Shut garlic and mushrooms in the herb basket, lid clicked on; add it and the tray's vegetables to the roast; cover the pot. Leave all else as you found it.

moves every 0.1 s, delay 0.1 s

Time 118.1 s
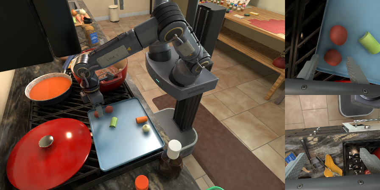C543 R465571531500600500539500408110e540524555 L452638371500600500555500416057e522543380

L501507502
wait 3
L501499501500500500479
hold
hold
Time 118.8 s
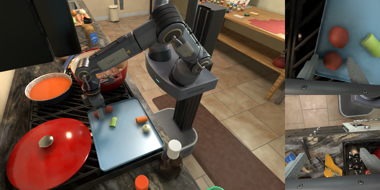C543 R465571531500600500539500408110e540524555 L452640371500600500555500416057e522544379

hold
hold
hold
hold
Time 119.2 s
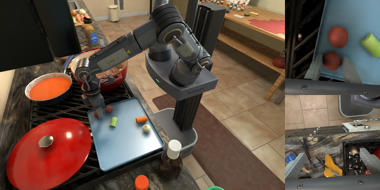C543 R465571531500600500539500408110e540524555 L452640371500600500555500416039e522544379

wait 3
L500485503500500500506
L499469504
L497457508
L495452512500499500500e504492506
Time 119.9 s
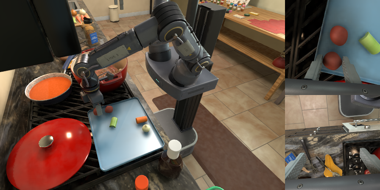C543 R465571531500600500539500408110e540524555 L451631371500600500555500416039e524541382

L490452520500498500500
L486456527500498500500
L482464536500498500500
L479472542499498500500
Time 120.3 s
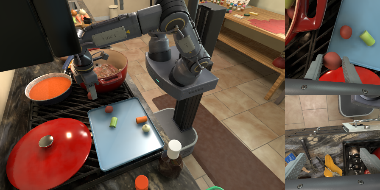C543 R465571531500600500539500408110e540524555 L446612380500600500557500418039e523537387

L476482546499498500500
L475490548500498500500
L474499549501498500500
L475507547500498500500
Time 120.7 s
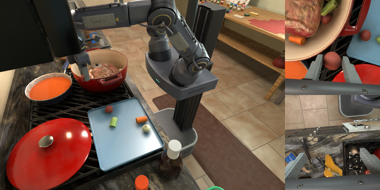C543 R465571531500600500539500408110e540524555 L436606399500600500559500419039e514540397

L478519542500498500500
L483528534
L489533522500499501500
L494533513
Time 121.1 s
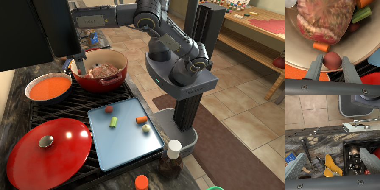C543 R465571531500600500539500408110e540524555 L428614414501600500561500421039e505545404

L498529507
L500523504
L501512502
L501505501
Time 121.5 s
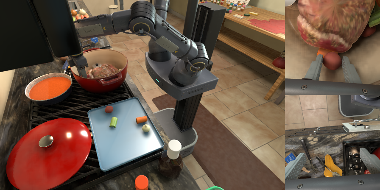C543 R465571531500600500539500408110e540524555 L427625417500600500561500421039e502548404

hold
hold
hold
hold
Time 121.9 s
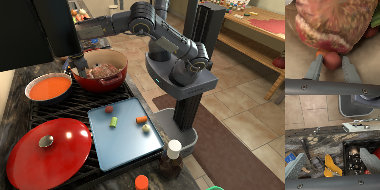C543 R465571531500600500539500408110e540524555 L426626416500600500561500421039e502548404

hold
hold
L501499502500500500510
L501499502500500500507
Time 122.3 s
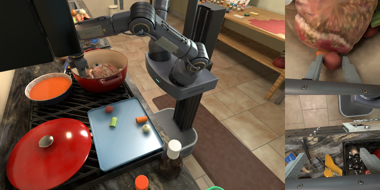C543 R465571531500600500539500408110e540524555 L426626416500600500561500421039e502548404

hold
hold
L501494501e498504496
L501480501
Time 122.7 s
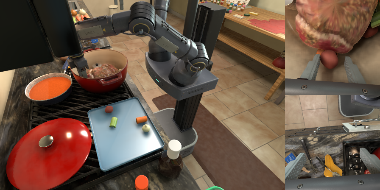C543 R465571531500600500539500408110e540524555 L427626416500600500561500421046e502548404

L504466499500499500500
L511457494500498500500
L521460485500498500500
L532474475500497500500
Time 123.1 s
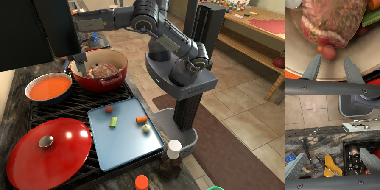C543 R465571531500600500539500408110e540524555 L429612414500600500563500422046e508542402

L541488467500497500500
L544498465500497500500
L545502465500496499500
L545503465500496499500
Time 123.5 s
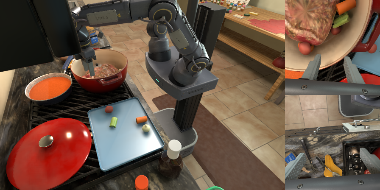C543 R465571531500600500539500408110e540524555 L446607400499600500566501425046e525532393

L544503464499496500500
L544502465499496500500
L544502466500496499500
L546502464500496499500
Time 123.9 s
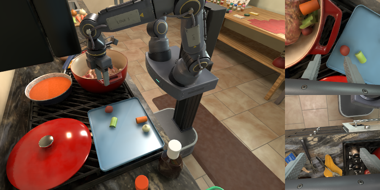C543 R465571531500600500539500408110e540524555 L464608385500600500570500429046e542527389

L545502464500496500500
L545502464500496500500
L545503464500496500500
L545503465500497499500
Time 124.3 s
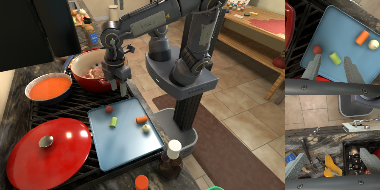C543 R465571531500600500539500408110e540524555 L482610369500600500574500433046e556524388

L544505465499497499500
L542511466499496500500
L537520471500496500500
L526531481500497500500
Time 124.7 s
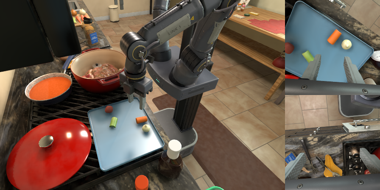C543 R465571531500600500539500408110e540524555 L500613354500600500578500437046e564523389

L515537489
L506537497499498500500
L502527500
L501515502
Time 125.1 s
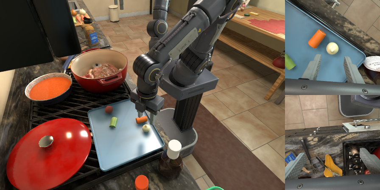C543 R465571531500600500539500408110e540524555 L505628350500600500580500440046e560525385

L500503501500500500500
L500499502
hold
L500503502
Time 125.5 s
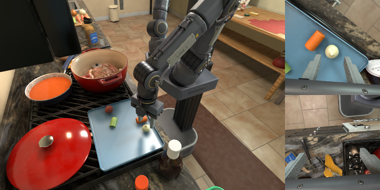C543 R465571531500600500539500408110e540524555 L505630349500600500580500440046e560525385

L500511503e494506491
L500518504e491508488
L501520503
L501518503
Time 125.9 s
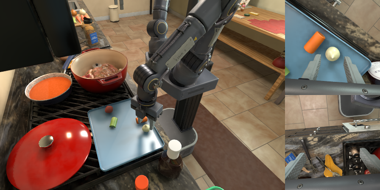C543 R465571531500600500539500408110e540524555 L505635350500600500580500440046e558527382

L501515502
L500511502
hold
L501501501
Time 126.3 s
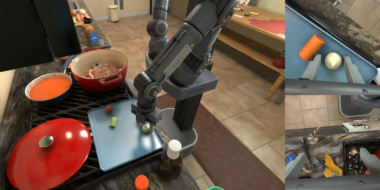C543 R465571531500600500539500408110e540524555 L505641350500600500580500440046e555529380

hold
hold
hold
L500499502500500500484
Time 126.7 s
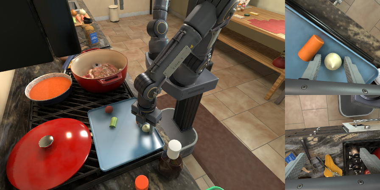C543 R465571531500600500539500408110e540524555 L505641350500600500580500440046e555529380

hold
hold
L501500501
hold
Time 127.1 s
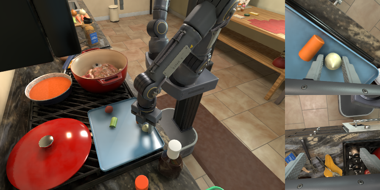C543 R465571531500600500539500408110e540524555 L505641350500600500580500440033e555529380

hold
hold
L500485503499500500496
L499469504
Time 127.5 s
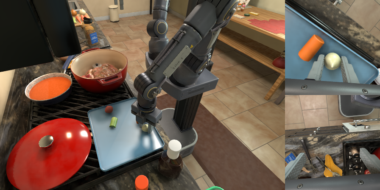C543 R465571531500600500539500408110e540524555 L505641350500600500580500440033e556528381

L497456509500499500500
L494453515501498499500
L490453524502498499500
L486459533502498499500
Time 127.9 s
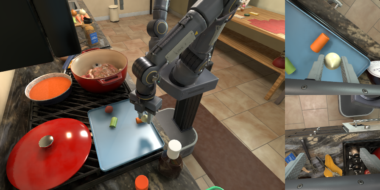C543 R465571531500600500539500408110e540524555 L503623354500600500581500441033e563523388

L482467540502497499500
L480475547502497499500
L478485550502497499500
L478491552502497499500
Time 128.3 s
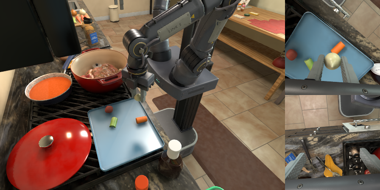C543 R465571531500600500539500408110e540524555 L495610371502600503583500444033e564521392

L477495552502497499500
L477496553502497499500
L477497552503496499500
L477497553503496499500
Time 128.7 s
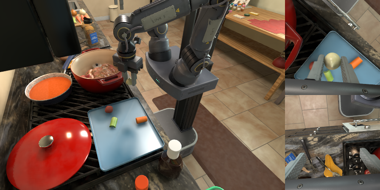C543 R465571531500600500539500408110e540524555 L486608392503600506586500448033e557522392

L477496553502496499500
L476496554502497499500
L476496553502497500500
L477497553503496500500e467507506
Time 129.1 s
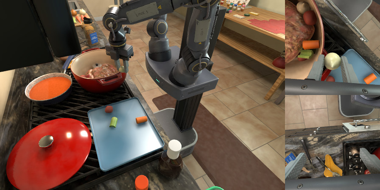C543 R465571531500600500539500408110e540524555 L476607414505599509588500453033e545523395

L477497553503496499500
L477498551502497499500
L477502551502497499500
L478507551502497500500
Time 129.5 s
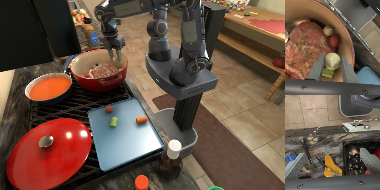C543 R465571531500600500539500408110e540524555 L466606435506599512590500457033e531526401

L479517547502497500500
L482527543502497500500
L486537534
L490540523501498500500
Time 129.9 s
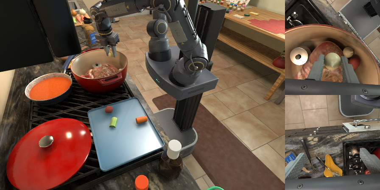C543 R465571531500600500539500408110e540524555 L458614454507599515592500461033e518532410

L494539514
L497536508
L499530504
L501524502e488512497
